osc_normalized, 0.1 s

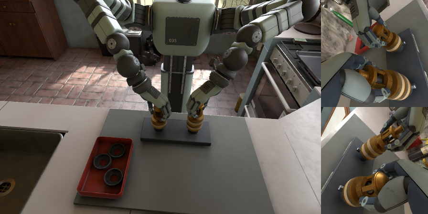R 502 -69 112, 0 0 -100, 31 95 0, 34, tips 11 16 104, 18 64 105, 3 63 105, -11 58 102. L 500 64 140, 0 0 -100, -54 84 0, 35, tips 13 -18 104, 18 -66 105, 3 -65 106, -10 -60 102. Base. Camera 994 -28 610, -73 -5 -69, -8 100 1

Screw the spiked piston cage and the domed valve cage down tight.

[0.000, 0.005, 0.000, -0.003, 0.001, -0.324, 0.52, 0.000, 0.000, 0.000, 0.000, 0.000, 0.000, 0.000, 0.000, 0.000, 0.000, 0.000, 0.000, 0.002, 0.002, 0.001, -0.006, 0.000, -0.334, 0.52, 0.000, 0.000, 0.000, 0.000, 0.000, 0.000, 0.000, 0.000, 0.000, 0.000, 0.000, 0.000, 0.000, 0.000, 0.000]
